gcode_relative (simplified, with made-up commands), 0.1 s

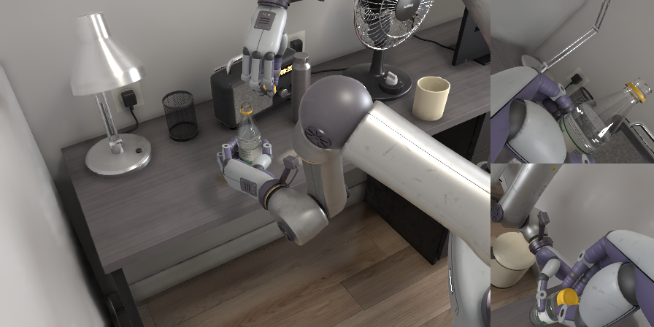R 529 -136 252, 2 -2 -100, 8 100 -2, 20, tips 17 33 137, 24 69 137, 6 70 138, -13 64 134. L 575 -101 116, 23 -97 -7, -97 -23 0, 45, tips 17 -16 137, 25 -77 138, 6 -78 138, -14 -77 134. Camera 273 655 745, 29 -71 -64, -94 -33 -7

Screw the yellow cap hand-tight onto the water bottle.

T1 G91 G1 X2.5 Y5.4 Z-2.7 A0.1 B0.3 C2.8 S4.9
T2 G91 G1 X-2.6 Y-3.7 Z-5.0 A0.4 B-0.3 C-0.3 S29.9
